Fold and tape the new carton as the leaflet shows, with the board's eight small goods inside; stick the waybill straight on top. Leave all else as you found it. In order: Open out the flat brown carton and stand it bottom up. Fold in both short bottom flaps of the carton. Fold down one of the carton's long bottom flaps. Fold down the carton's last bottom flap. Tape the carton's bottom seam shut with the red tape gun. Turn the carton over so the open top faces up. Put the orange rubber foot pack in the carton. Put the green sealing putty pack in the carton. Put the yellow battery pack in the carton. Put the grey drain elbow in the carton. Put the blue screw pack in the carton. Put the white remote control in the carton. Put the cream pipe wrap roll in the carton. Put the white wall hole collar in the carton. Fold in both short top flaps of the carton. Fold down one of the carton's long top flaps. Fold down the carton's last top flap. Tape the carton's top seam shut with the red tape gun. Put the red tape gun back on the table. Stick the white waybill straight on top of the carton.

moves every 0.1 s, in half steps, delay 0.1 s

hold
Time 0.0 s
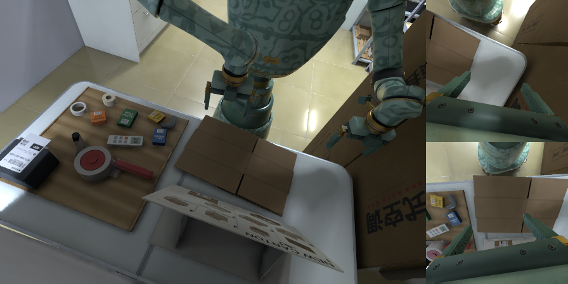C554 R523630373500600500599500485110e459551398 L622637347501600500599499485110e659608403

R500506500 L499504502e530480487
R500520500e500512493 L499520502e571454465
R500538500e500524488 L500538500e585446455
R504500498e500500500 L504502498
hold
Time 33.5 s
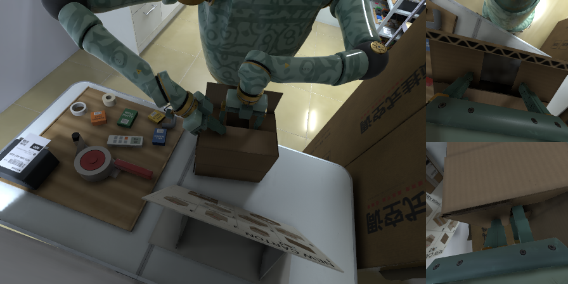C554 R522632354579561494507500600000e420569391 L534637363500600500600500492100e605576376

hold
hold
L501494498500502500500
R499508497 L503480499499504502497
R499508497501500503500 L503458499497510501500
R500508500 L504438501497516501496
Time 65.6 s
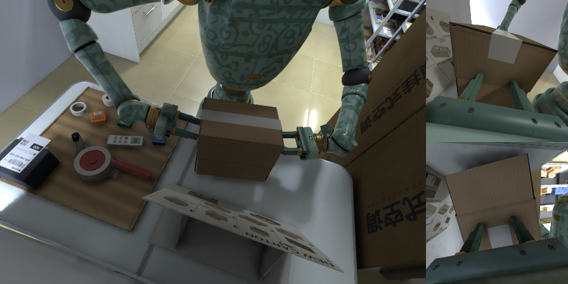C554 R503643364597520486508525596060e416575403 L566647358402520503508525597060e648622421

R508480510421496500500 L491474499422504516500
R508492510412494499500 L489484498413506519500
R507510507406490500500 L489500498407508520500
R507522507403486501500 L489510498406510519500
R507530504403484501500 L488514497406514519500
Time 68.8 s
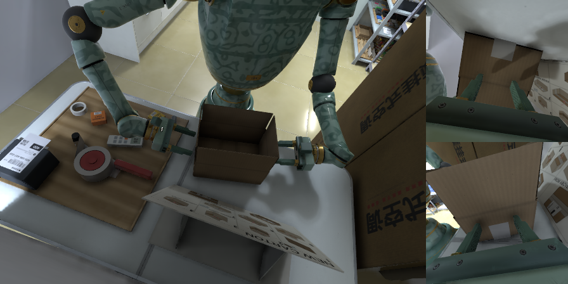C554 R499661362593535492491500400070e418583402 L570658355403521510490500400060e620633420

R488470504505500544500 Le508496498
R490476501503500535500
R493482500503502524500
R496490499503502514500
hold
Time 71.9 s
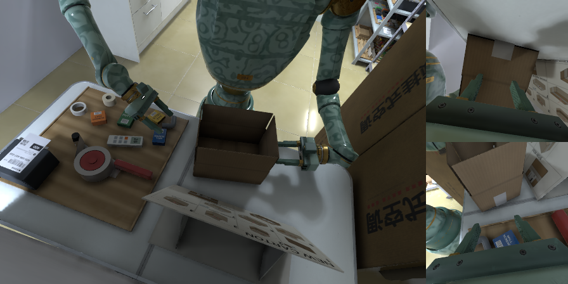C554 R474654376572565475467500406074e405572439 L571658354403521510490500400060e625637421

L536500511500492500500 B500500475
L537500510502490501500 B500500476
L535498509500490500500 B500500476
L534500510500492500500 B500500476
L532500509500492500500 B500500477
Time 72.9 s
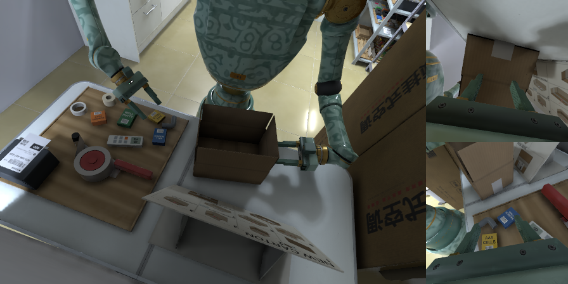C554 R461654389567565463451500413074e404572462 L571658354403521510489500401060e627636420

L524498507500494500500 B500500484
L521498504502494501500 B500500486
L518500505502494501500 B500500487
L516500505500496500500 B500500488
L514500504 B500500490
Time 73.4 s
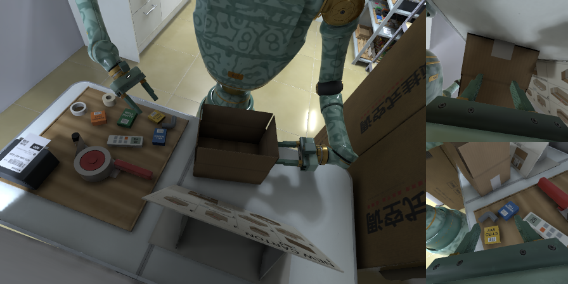C554 R457654394565565459447500415074e404572470 L571658354403521511489501401060e628635420

L511500502500498500500 B500500492
L508500503 B500500494
L505498503500498500500 B500500496
hold
L502500501
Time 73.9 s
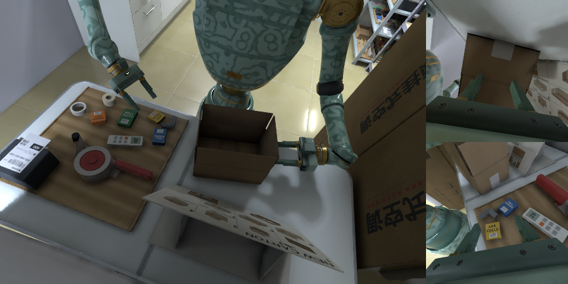C554 R456654396564565458445500417074e404572472 L570658354403521511489500401060e628635420

hold
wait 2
R490500501501494503500
R475502498501486506500
R453506495501472510500
R432510494502458516500
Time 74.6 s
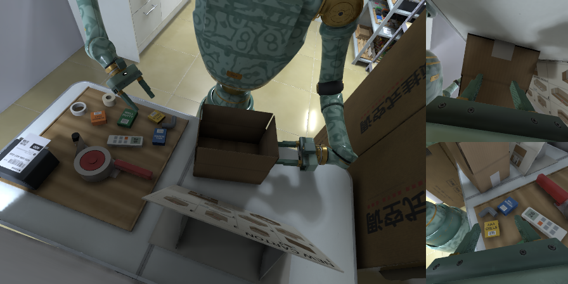C554 R452655396565566463451499413074e404573471 L570658354403521511489500401060e628635420

R410512491503448521500
R398514490503442524497
R392514489505438525500
R391514491504438527500
R400512489503444524500
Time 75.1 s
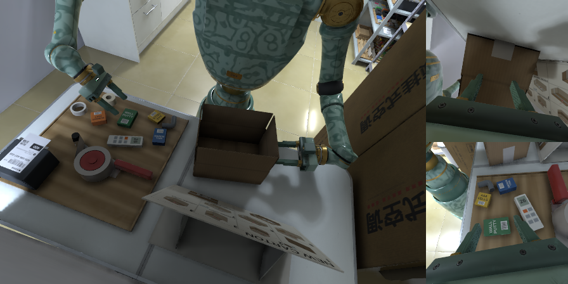C554 R427658393561579496499496400071e404579456 L570658354403521511489500401060e628635420

R415510492503452521500
R438506495503466517500
R461504498502478511500
R481502500
hold
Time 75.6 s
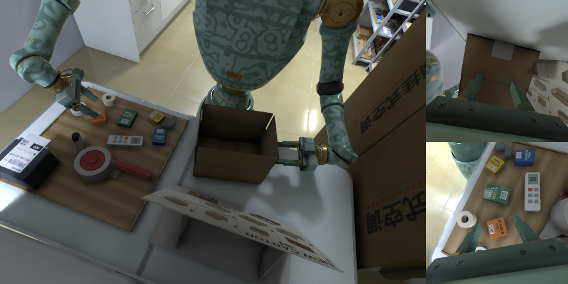C554 R410660391548586516532500405071e406581444 L570658354403521511489500401060e628635420

hold
hold
R497512505500498500500
R494526508500496500500
R495542511500496500500
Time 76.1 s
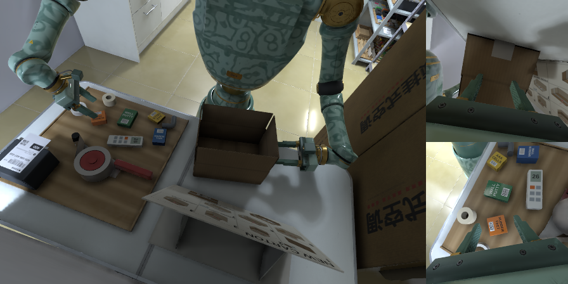C554 R410663392548586517533500406071e406582443 L570658354403521511489500401060e628635420

R496548509500496500497
R497546505500498500496
R499538502499500502497
R500528500
R500518500500500500497
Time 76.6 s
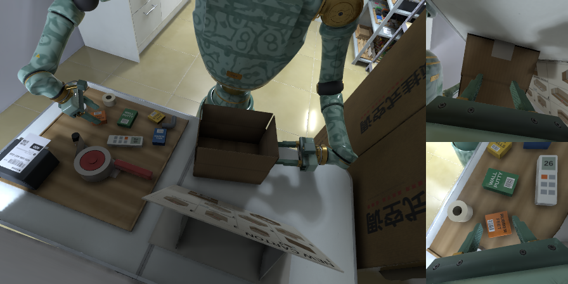C554 R409674393547587517534500406065e409588440 L570658354403521511489500401060e628635420

R498510499
R500506500500500500497
hold
R500500500499500502497
R500498500
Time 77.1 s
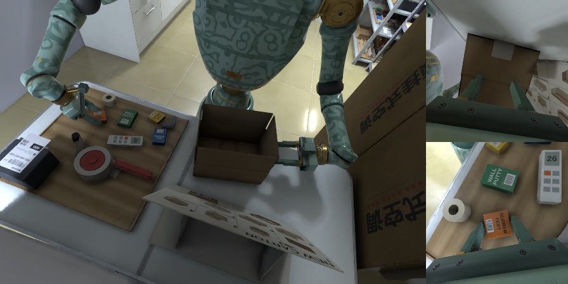C554 R409676393547587517534500406056e409589439 L570658354403521511489500401060e628635420

R499498502500500500497
hold
R502500501500500500497
hold
R500500500500500500497
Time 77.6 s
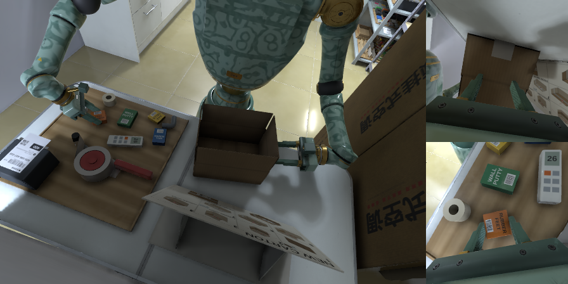C554 R409675393547587517535500406051e409589439 L570658354403521511489500401060e628635420

hold
hold
R502486501
R502472501
R503448499
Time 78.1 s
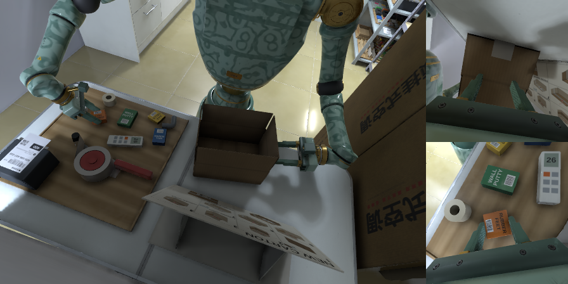C554 R409673393547587517534500406050e408587441 L570658354403521511489500401060e628635420

R508430498500502500500e481456521
R531420489501504498500
R559424479501508498500
R592432465500512500500
R618438456500516500500
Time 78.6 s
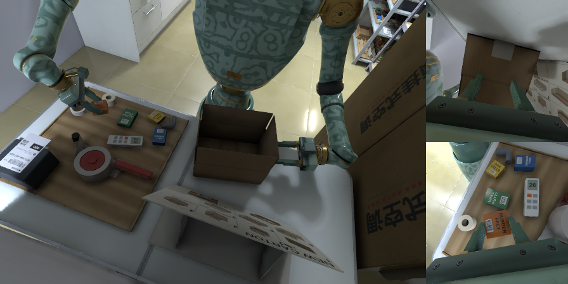C554 R420654389547587514529500404050e405577447 L570658354403521511489500401060e628635420

R631442450501516498500
R632444448501516498500
R632444448499518497500
R632444448499518497500
R632444448499518497500
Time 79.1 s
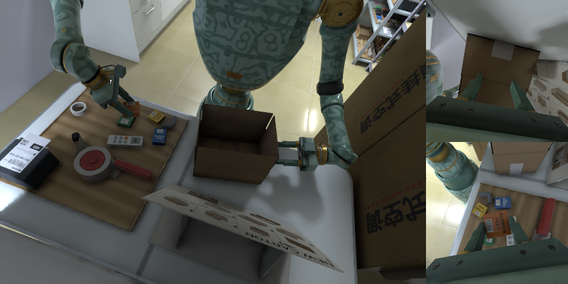C554 R455640376549587507514500401050e406578440 L570658354403521511489500401060e628635420

R632444448500516500500
R631444450500516500500
R633450454498516499500
R636460461498514499500
R641474468498512499500
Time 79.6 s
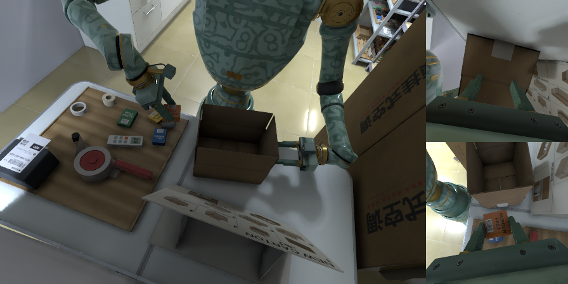C554 R489627364549587500500500400050e415580419 L570658354403521511489500401060e628635420

R645486476499508497500
R648494483499506497500
R650498484500506500500
R649502485500506500500
R635518488498504499500
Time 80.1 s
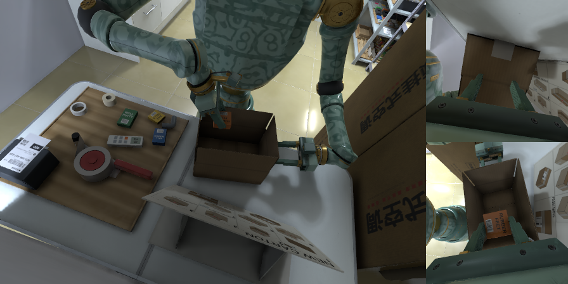C554 R528625359549587498494501400050e438583396 L570658354403521511489500401060e628635420

R615540489498504499500
R584572493
R557600494
R538620496
R531626497
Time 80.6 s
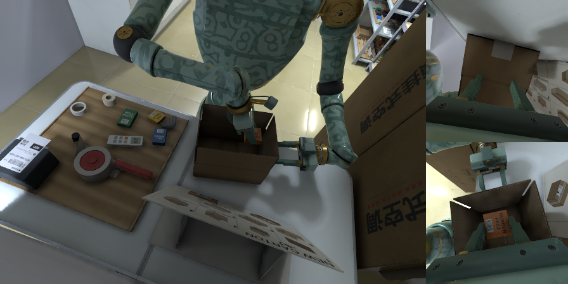C554 R549644358550587497492501400050e456595391 L570658354403521511489500401060e628635420

R528620497
R524610499
R518592498
R513576499
R507554500
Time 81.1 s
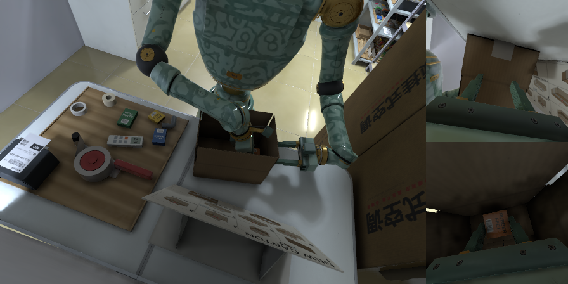C554 R555670357550586497492501400050e466608395 L570658354403521511489500401060e628635420

R502534501
R499514502
R497506501
hold
hold
R499502502500500500513
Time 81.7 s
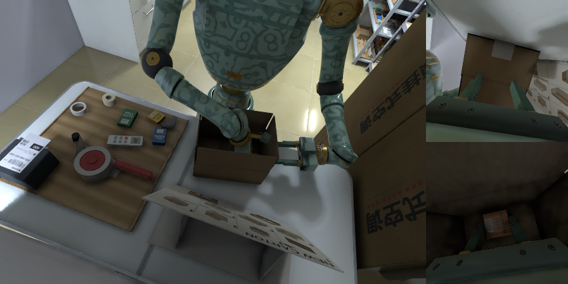C554 R556675357550586496492500400050e468610397 L571658354403521511489500401060e628635420

hold
R500500500
hold
R500492500
R499482502
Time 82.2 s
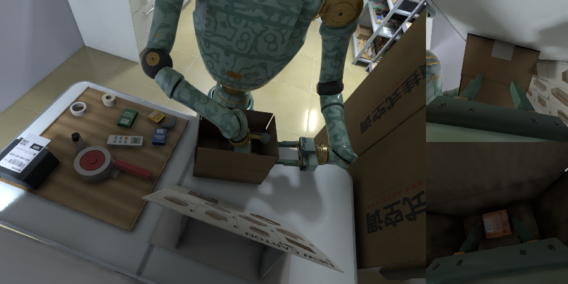C554 R555675357550586496492500400063e468610396 L570658354403521511489500401060e628635420

R494464501
R492440502
R484412502
R477384502
R469366503
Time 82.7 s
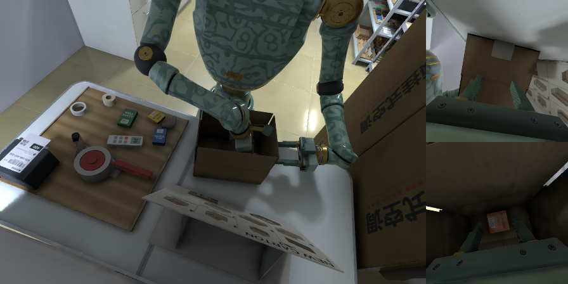C554 R553660357550586496492500400063e460601393 L570658354403521511489500401060e628635420

R468362505
R458376506502500501500
R438398507501500503500
R410432510502500504500e427460524
R381468513503502507500
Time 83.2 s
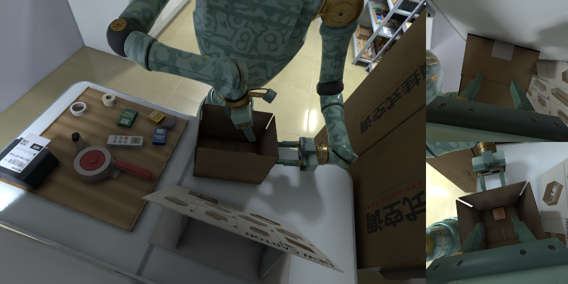C554 R540629358549587495492499400063e445584392 L571658354403521511489500401060e628635420

R362490512503502507500
R357498513502502508500
R358502516502502508500
R361510521503504509500
R366524532503504509508
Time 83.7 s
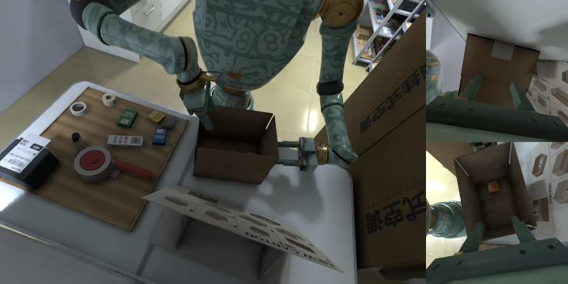C554 R505627362543590495489500401063e421579410 L570658354403521511489500401060e628635420

R373542543502504511500
R378556554503504514511
R384564560503504514500
R387568562503504514507
R387568562503504514500
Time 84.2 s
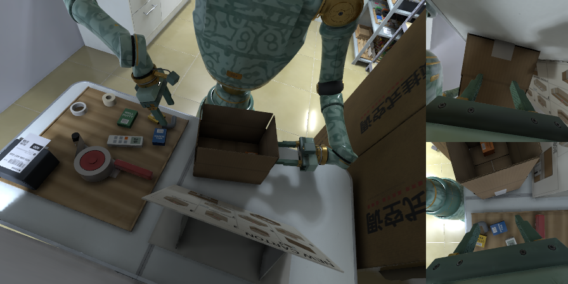C554 R472640374533594495485500401083e408578435 L570658354403521511489500401060e628635420

R387566562503504514506
R387566562503504514500
R395562558502504511505
R409554550502504511500
R431540539502504508500
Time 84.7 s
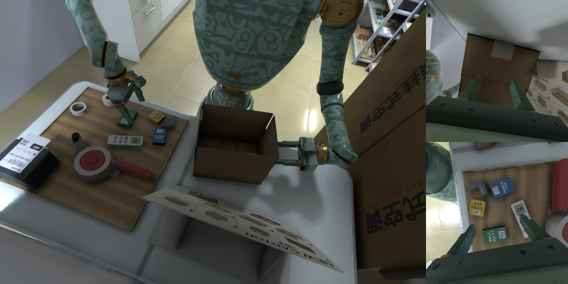C554 R443657389523597496482500402094e404576454 L570658354403521511489500401060e628635420

R455524525501502506500
R476512515
R491504506501500503500
hold
hold
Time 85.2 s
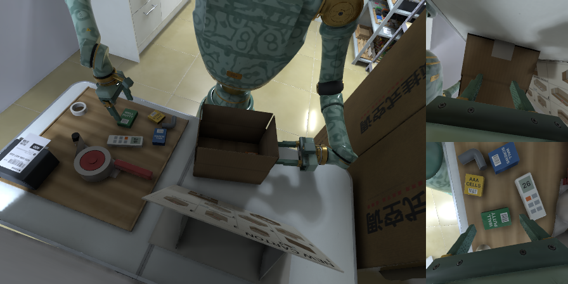C554 R435662394519598497481500402094e403576458 L570658354403521511489500401060e628635420

hold
hold
R501512503500500500503
R501526506
R500540507500502500500
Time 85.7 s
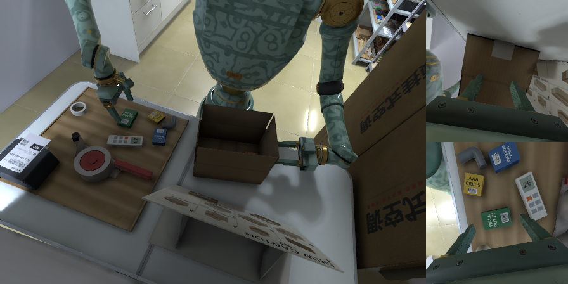C554 R435665394519598497481500402097e404577457 L570658354403521511489500401060e628635420

R500548507500502500497
R501546506
R502538501497500501497
R500528500
R499518502500500500497
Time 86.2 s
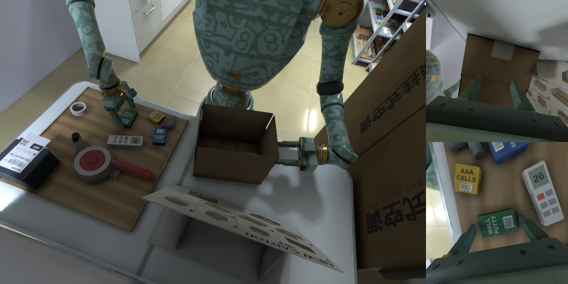C554 R435676395519598496480500402091e405581455 L570658354403521511489500401060e628635420

R500510500
R500504500500500500497
hold
R499500502500500500497
hold
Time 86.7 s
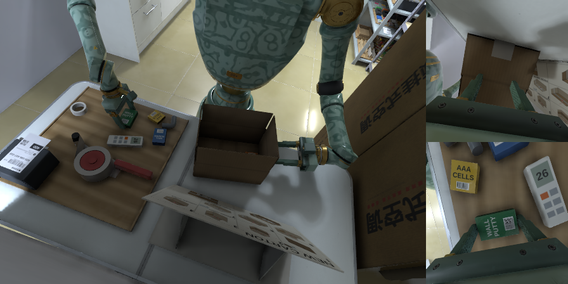C554 R435677395519598496480500402082e405582454 L570658354403521511489500401060e628635420

R500500500500500500497
hold
R500498500500500500497
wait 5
R502488501
R502474501
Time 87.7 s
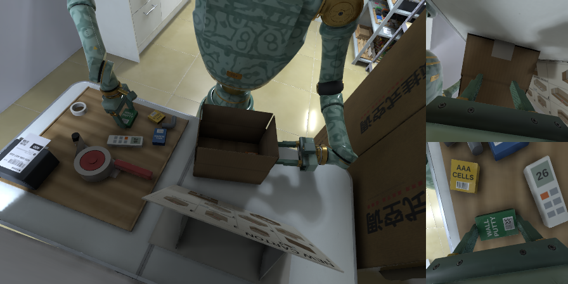C554 R435677395519598496480500402078e405582454 L570658354403521511489500401060e628635420

R503450499
R505432496
R520420487500498500500
R541420477
R569422457500496500500
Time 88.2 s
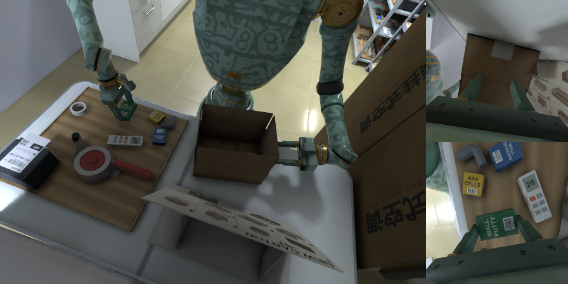C554 R438661393519598496481500402078e404576456 L570658354403521511489500401060e628635420

R592426444500494500500e505500427
R604428437500494500500e512500405
R607428436500494500500
R605428435500494500500
R605430435500494500500
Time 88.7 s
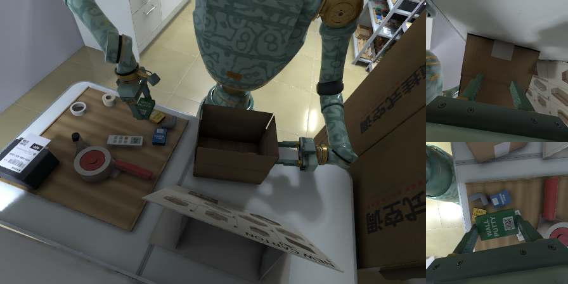C554 R463642379518598497485500401078e408576433 L570658354403521511489500401060e628635420

R607432436501494498500
R609436440501494498500
R615448449498496499500
R622462461498496499500
R631478472
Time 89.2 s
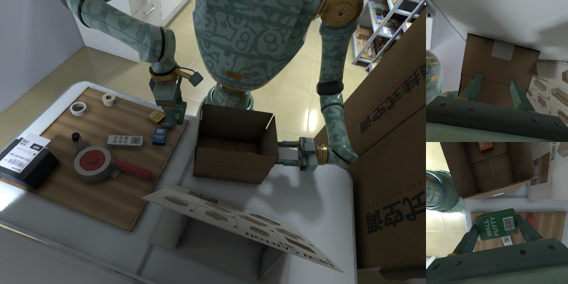C554 R492627364519598498490500401078e425573404 L570658354403521511489500401060e628635420

R637490480498498499500
R639498486497498501500
R635506488
R614528491498498499500
R586554492
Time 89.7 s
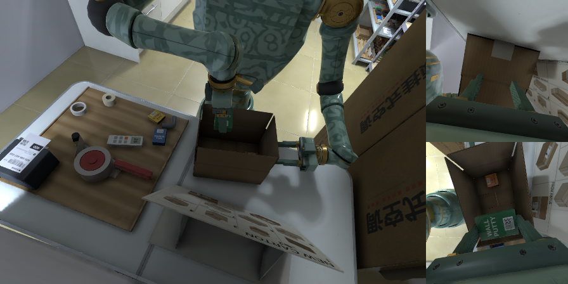C554 R528626359518598499492500400078e452574386 L570658354403521511489500401060e628635420

R551586495
R527610496
R514622497
R510624499e523578520
R509616501e523574523
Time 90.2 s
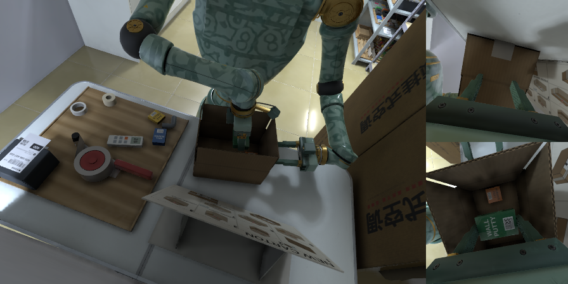C554 R539651358519598499492500400078e462590387 L570658354403521511489500401060e628635420

R506602502
R502586501
R500572500
R500550500
R499530502
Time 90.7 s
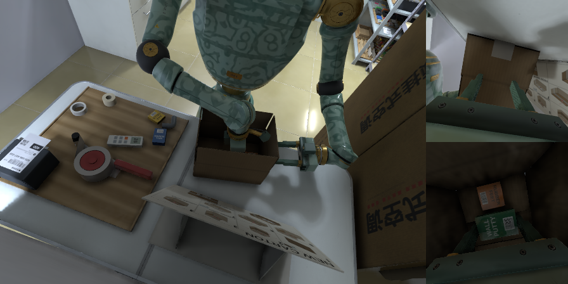C554 R541674358519598499492500400078e468602391 L570658354403521511489500401060e628635420

R499514502
R497504501
hold
hold
hold
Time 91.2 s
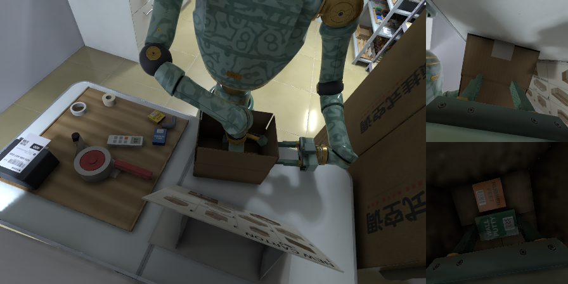C554 R541677358519598498492500400078e468603392 L570658354403521511489500401060e628635420

hold
R500500500500500500513
hold
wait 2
R499492502
R499482502
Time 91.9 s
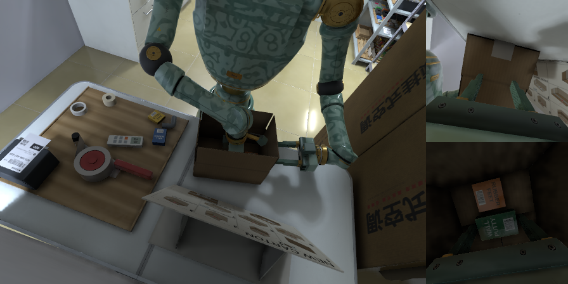C554 R541676358519598498492500400091e468603392 L570658354403521511489500401060e628635420

R497460501
R497434501
R494404501
R491376503
R486360503e468426479
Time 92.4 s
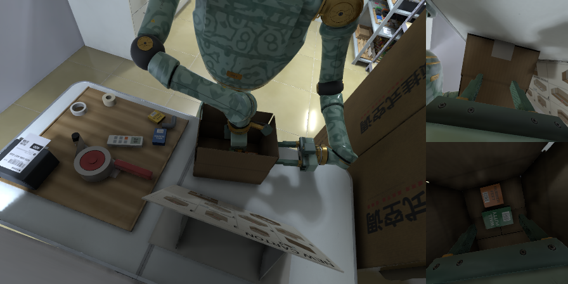C554 R539656358519598498492499400091e462592388 L570658354403521511489500401060e628635420

R483356503e473422482
R468372505503502502500e465426491
R441400506504504505500
R407438510504508508500
R375472511505512511500
